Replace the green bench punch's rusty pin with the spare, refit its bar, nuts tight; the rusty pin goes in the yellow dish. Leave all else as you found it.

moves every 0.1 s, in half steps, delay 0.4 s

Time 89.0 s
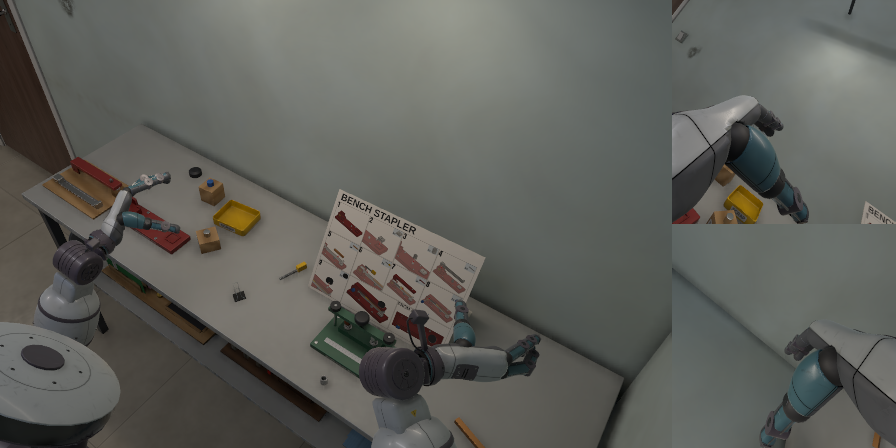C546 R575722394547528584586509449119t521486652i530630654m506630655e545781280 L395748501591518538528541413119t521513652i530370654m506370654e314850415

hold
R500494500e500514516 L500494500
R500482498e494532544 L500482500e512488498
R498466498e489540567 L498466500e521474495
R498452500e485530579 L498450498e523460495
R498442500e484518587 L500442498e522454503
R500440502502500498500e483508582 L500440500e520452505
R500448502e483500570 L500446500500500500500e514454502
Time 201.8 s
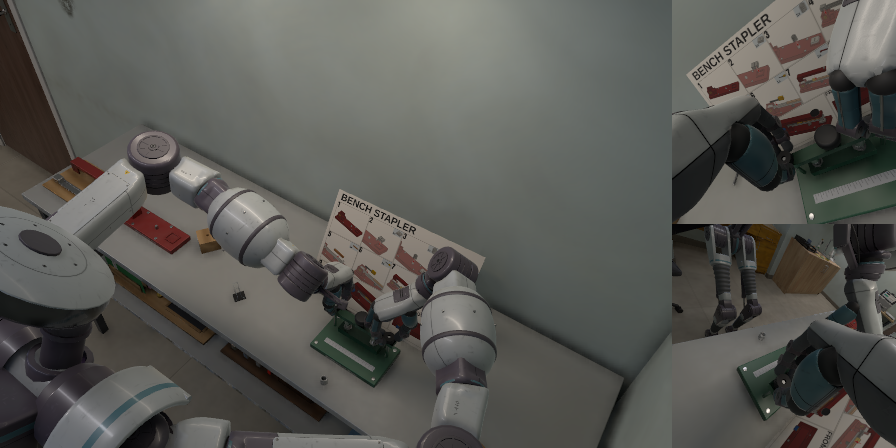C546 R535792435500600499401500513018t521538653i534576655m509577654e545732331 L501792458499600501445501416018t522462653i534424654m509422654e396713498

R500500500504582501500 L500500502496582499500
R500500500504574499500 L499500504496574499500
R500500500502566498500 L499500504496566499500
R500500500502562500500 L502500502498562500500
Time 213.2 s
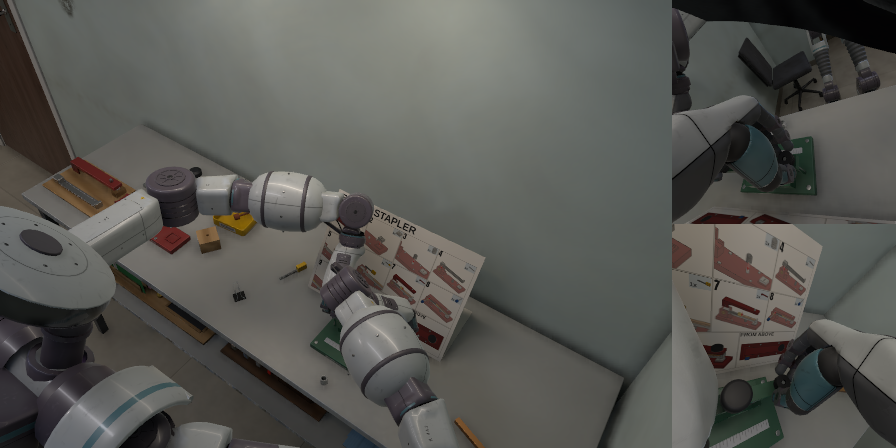C546 R535791435501600500597499524023t522536654i534579654m508579655e544733320 L501792459500600499519501598022t522464653i535423655m509421655e403735493

R504498501504412503500 L498498500499412496500
R504498499504420503500 L498498500498422498500
R502500498504428503500 L498500500498428498500e453450518
R502500500504432503500 L500500500498432498500
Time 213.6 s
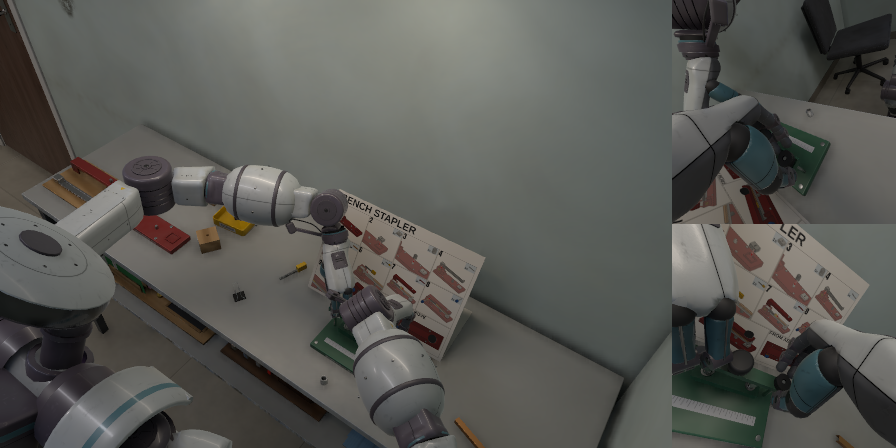C546 R534791435501600499565500576033t522531654i534585654m509584654e542730304 L501791458499600500459500591033t522469653i534415655m509416655e387734502

R502500500502432502500t499500500 L500498500499434496500
R502500502502434502500 L498500498500436498500e481476506
R502500502500434502500 L498500498500436498500e490522503
R502502502500432502500 L500502498500432500500e496560501
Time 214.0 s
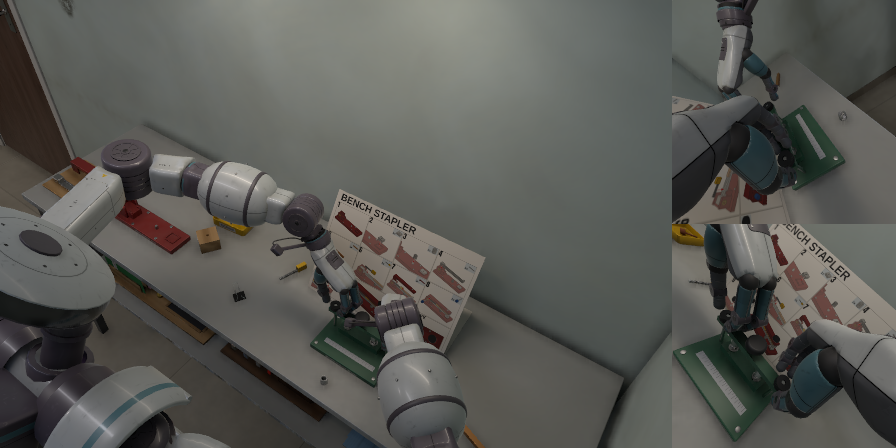C546 R534791435501600500516499599033t522531653i534585654m509585654e539728295 L501791458500600500417500556033t522469653i533416655m509416655e375726507

R502502502500426502500 L502502500500424498500
R502502502500420502500e516512565 L502500498502418498500
R502498500500410502500 L503498496502410500500
R502500500500400502500 L503500496502402500500
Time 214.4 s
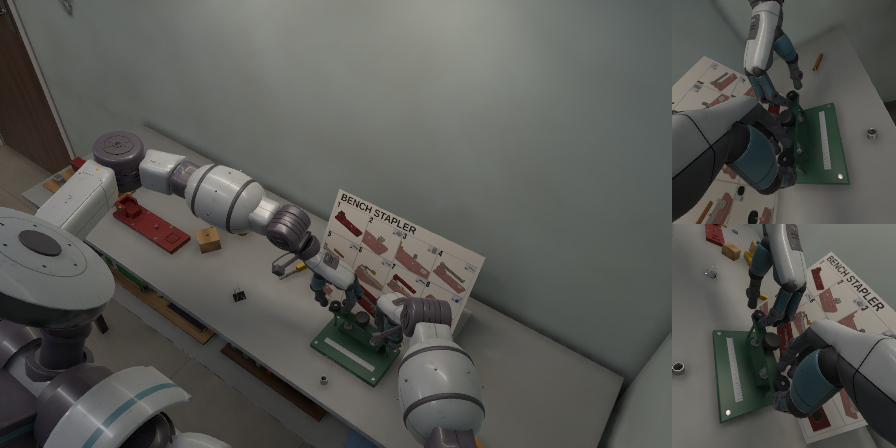C546 R535791434501600501471499596033t521531654i534584654m509585654e540728297 L501791458500600499401500514033t522469653i533416655m509416655e371721508

R502504502498394502500e515514611 L502502500502396500500e587516465
R501504504498390500500 L502502500504392501500
R499502504498390500500 L504502501504390503500e608518446
R499502504496390499500 L502502498504390503500e611494440
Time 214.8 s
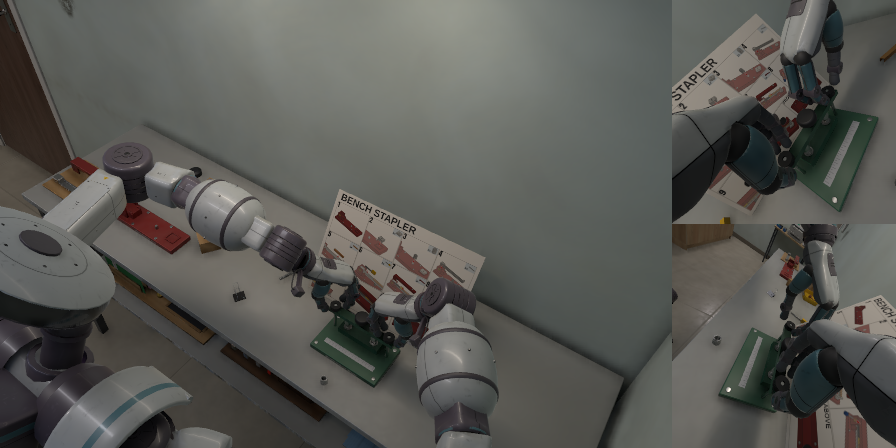C546 R535791435500600502423499564033t521531654i534584654m509585654e543730308 L501791458501600499410500457033t522469653i533416655m509416655e376728507

R500500502496404499500 L502502498504404503500e596452446
R500502502496424497500 L500500498504424503500e579424454
R498500500498456498500 L500498500504454503500e551438468
R498500500496480497500 L498498500
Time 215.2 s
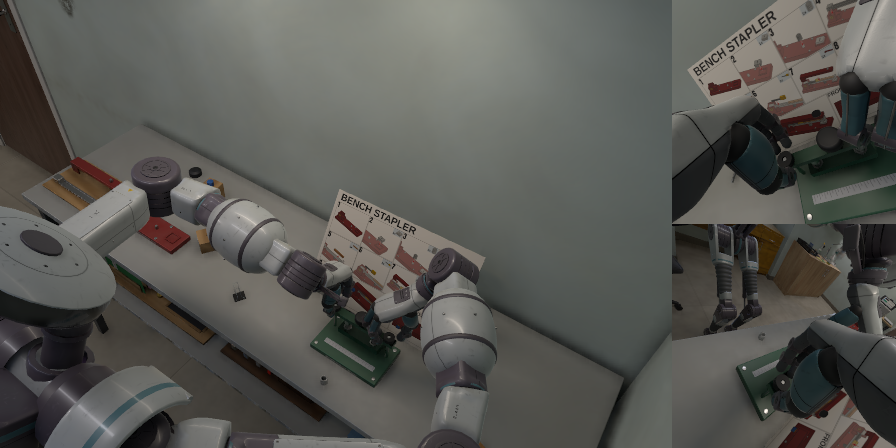C546 R535791435499600502400499494033t521531653i534584654m509585654e545733330 L502792458501600499464500407033t522469653i533416655m509416655e393733499

hold
L500498500500500502500
hold
hold
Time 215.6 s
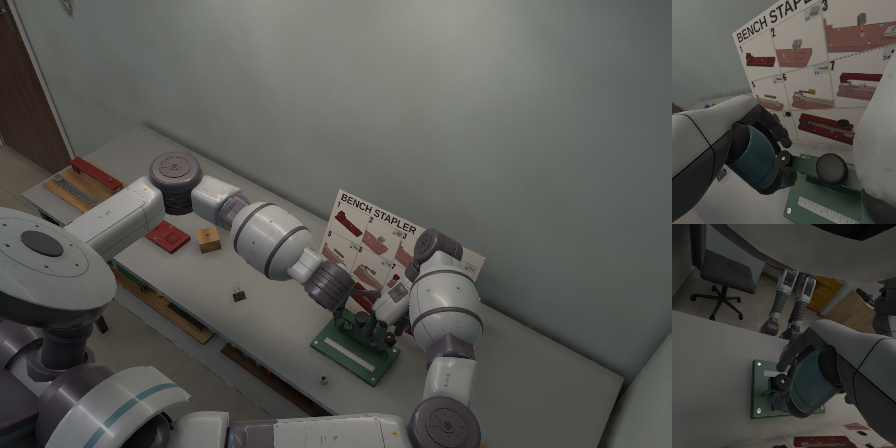C546 R535792435499600501413499451033t521531653i534584654m509585654e544734344 L502792458501600501508501400033t522469653i533416655m509416655e408722491

L500500500
Rt500502500 Lt500498500i500501500m500501500
R500500500500502500500t500506500i500496500m500496500 Lt500494500i500505500m500505500e500488500
L500500500500502500500e500478498
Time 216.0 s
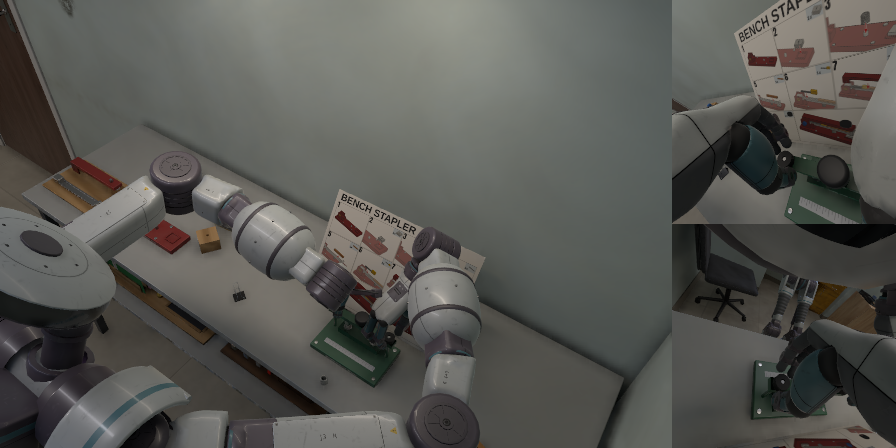C546 R535792435499600499414499450033t521531653i534584654m509585654e544734345 L502792458500600501509501400033t522469653i533416655m509416655e409721490

Rt500505500i500495500m500495500 L500500500t500495500i500505500m500505500e500472498
R500498500502502500500t500505500i500495500m501495500 L498500500500502500500t500501500i500505500m500505500e500470498
Rt500505500i500495500 Li500505500m500505500
R500498500500504500500t500500499i500495500m500495500 L500498502500504500500t500499500i500501500m500501500
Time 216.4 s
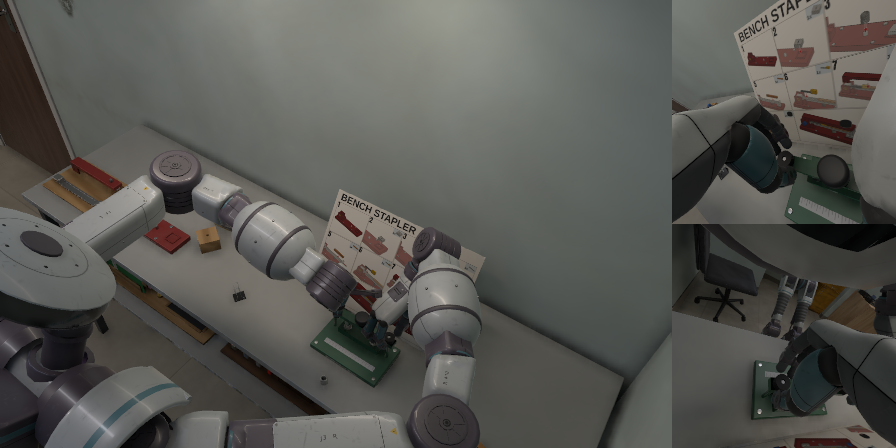C546 R535792435499600499413499450028t521534654i534583655m509583654e544734345 L502792458500600501508501400027t522465653i533418655m509419655e409721490

R500500500500518500500t501505498i499498499m500498499 L500500500500518500500t500492498i500502499m500503498
R500500498500536500500t501511497i499496498m499496498 L500500500500536500500t501487497i499504498m500505497
R502500498500560500500t502517496i499494498m499495498 L498500500500558500500t501485496i499506498m500506497
R500500498500578500500m500495498e504496428 L498500500500578500500i499506498
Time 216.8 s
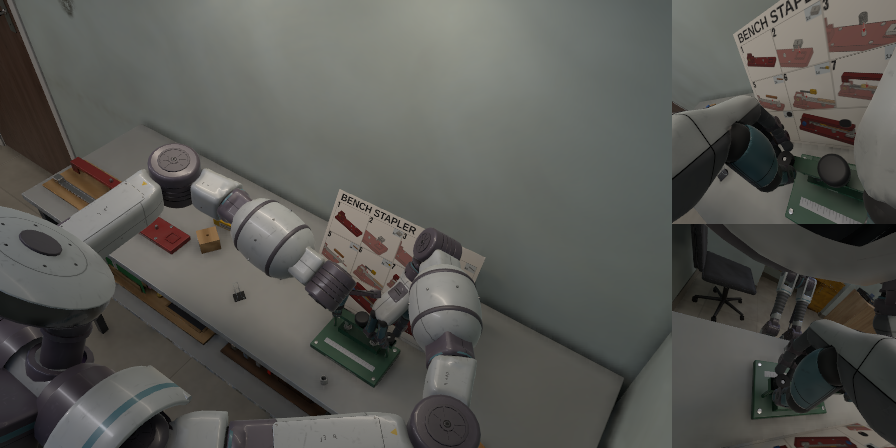C546 R535791435499600500413499451021t521537654i534578655m509578655e544733345 L501792458500600501507501400022t522465653i534423655m509422655e409716490

R500500498500588500500m500495498 L498498500500588500500m500506498
R498500498500590500500i498493498 L498498502498590500500t500487497i499506498
R498500498502590500500e495492402 L498498502498590500500
R498498498502590500500 L498498502498592500500
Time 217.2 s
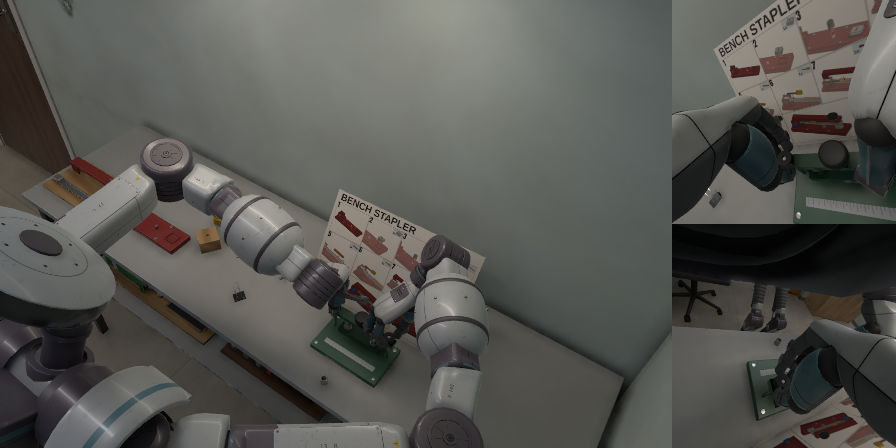C546 R535792435500600499402500480018t521539653i534578655m508577654e544734339 L501792458500600501477501403019t522462653i534424654m509423654e404714493

R496498497502592500500 L498498502498592498500e421496532
R498498500504592501500 L498500502496590497500
R500498502504584501500 L498500502496582499500
R501498504504576499500 L498500502496574499500e466490510
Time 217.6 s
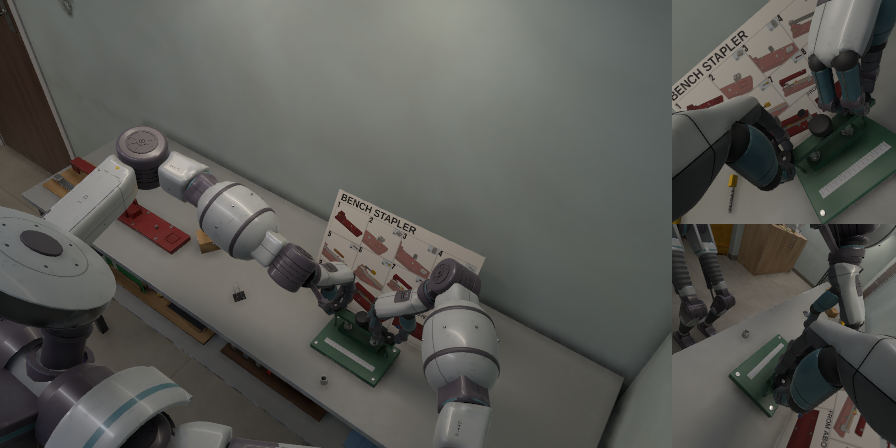C546 R536792435500600499409500541018t521539653i534578655m509577654e544733322 L501792458499600502424501434018t522462653i534424654m509423654e389712501

R503500506502570498500t506513496i498499499m500489496 L500500502498568500500
R502500502502564498500t501514496i499497499m500492497 L500500502498564500500
R502500502502562500500 L500500502498562500500
R502500502502562500500 L500498502498560500500
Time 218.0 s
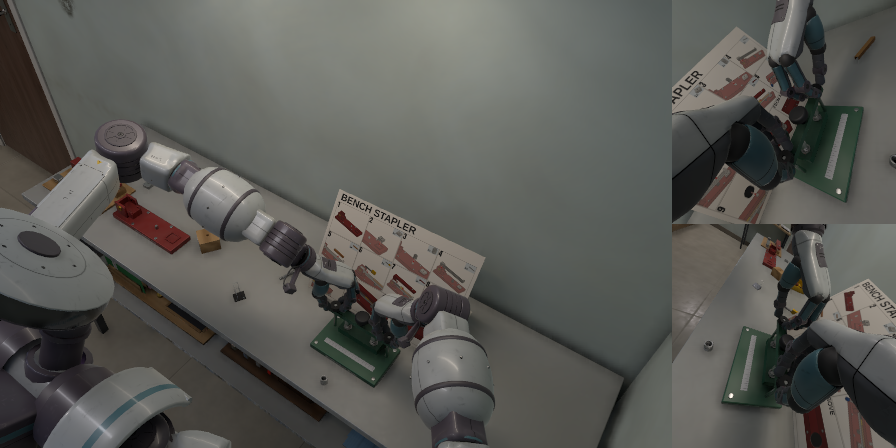C546 R535791434500600500447500585017t521540653i534575654m509580655e542730305 L501792458500600501401500488018t522461653i534423654m509422655e376711506

R502500502500564498500 L502498502498562500500e501590504
R500500502500566498500t498514496 L502500500498566502500e512628498
R500500502500568498500 L500500502498570502500e528624488
R502500502500572498500 L500500500500574502500
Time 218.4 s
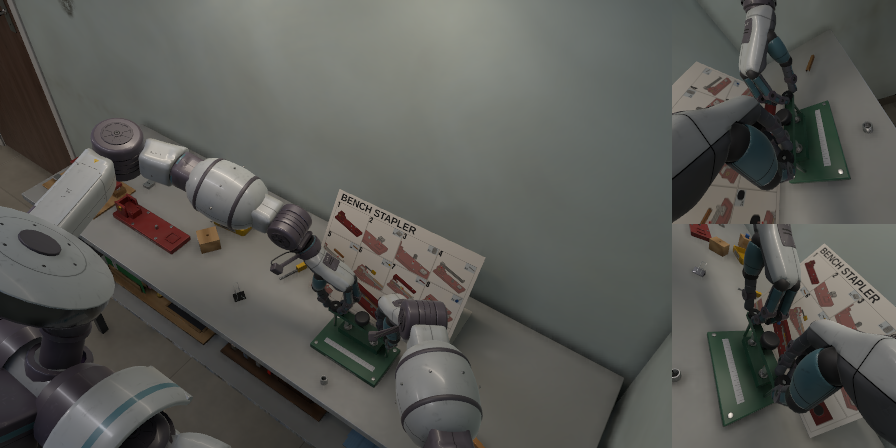C546 R535791434499600500490500599017t524539653i534576654m509578654e540728297 L501792458501600501406500533018t522461653i534423654m509422655e373711507

R502500500498578498500 L500500500500576502500
R502500500498584498500e515508554 L500500500500582502500
R502500500498588498500 L500500500502588502500
R502498500498590498500t498514496 L500500500502590500500e590498458
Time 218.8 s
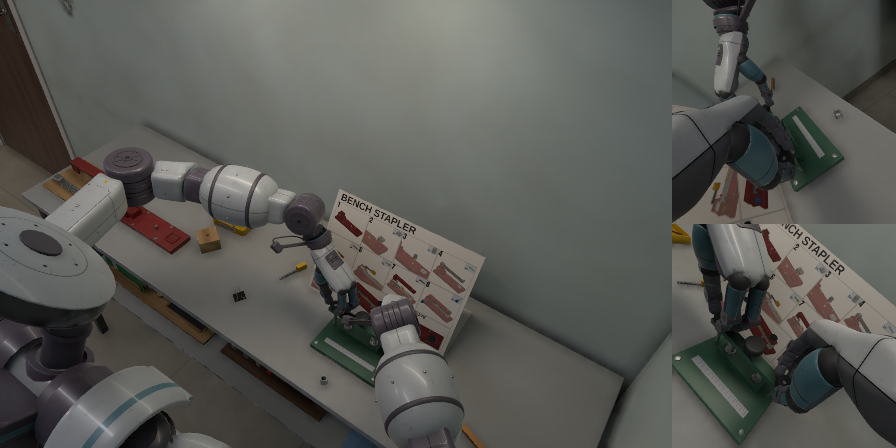C546 R534791435500600501535499594017t523539653i534575654m509578654e539728295 L501792459501600499430501572018t522461653i534423654m509422655e375731507

R502498500498588498500 L500500498502586502500e589484455
R500498498496574497500 L500500498502574502500e578472460
R500498498496554497500 L500498498504554503500
R500498498496530499500 L500498500504530503500
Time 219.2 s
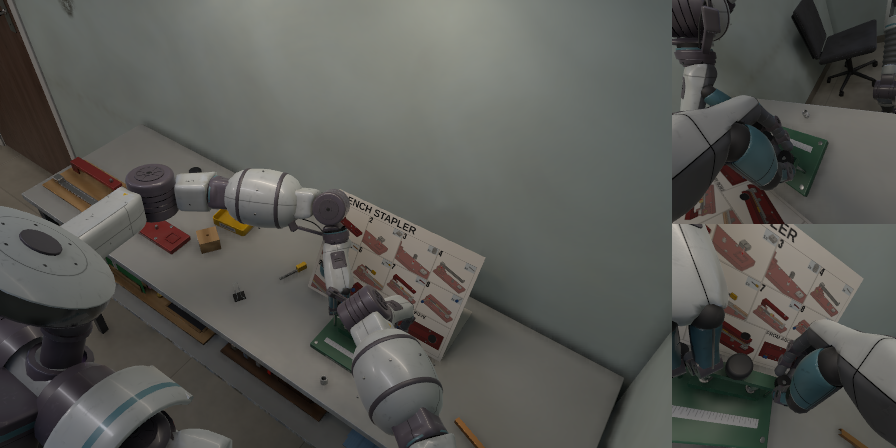C546 R534791435500600501581499559017t523539653i534576654m509578654e542730304 L501792459501600499482501598018t522462653i534423654m509422655e388739501

hold
R501498496498502500500 Lt499487496
Rt498513496i499497499
Lt499488497i499505499
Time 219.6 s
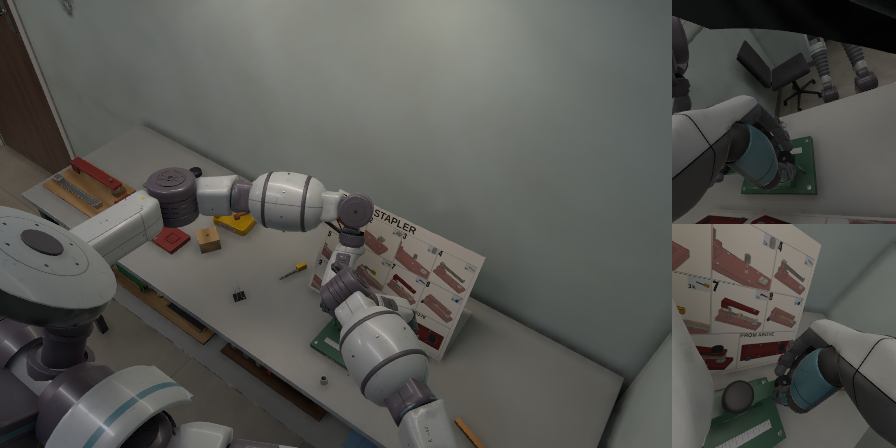C546 R534791435501600501599499516017t522539653i534575654m509579655e544734320 L501792459500600498528501596018t522462653i534424654m509423655e403735493

Rt499506499i500499500m500496499 L498498498t500494499i500503500m500503499
R501498496498498500500t501500500i500499500m500500501 L498498498500498500500t501500500i500500499m500501500
R501498496498496500500t500499500i500501500m500501500 L498498500500496500500t501500500i500499500m500499500
R501500496498494500500 L498498500500494500500t500500499
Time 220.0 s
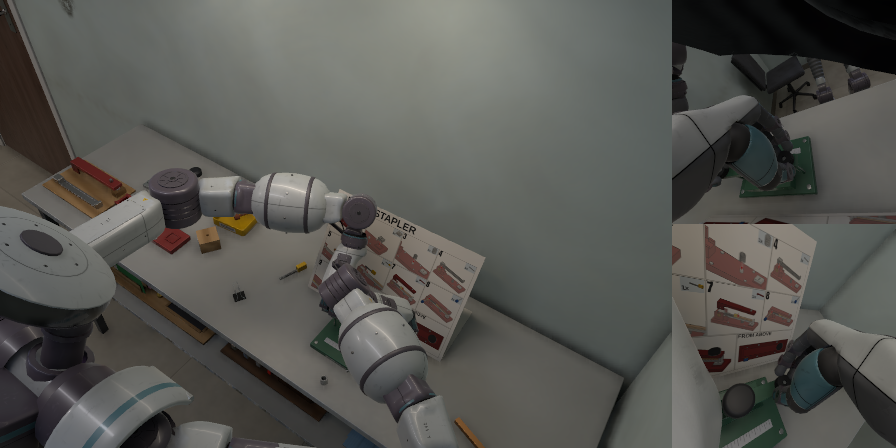C546 R534791435501600501599499514017t522539653i534576654m509579655e544734322 L501792459500600499529501596018t522462653i534424654m509423655e405735492

R500500498500480502500t499500499i500501499m500501499 L498498500500480500500t500500499i500499500m500499499
R500500498500460502500t499499500i500501500m500502500e496486453 L500500500500460498500t500501500i500498500m500498500e460500525
R501500496500432502500t499495500i500506500m500506500 L498500502500434498500t500504500i500494500m500494500
R499498496500408500500t499494500m500505500 L498498500500410498500t500505500i500494500m500494500e409498550
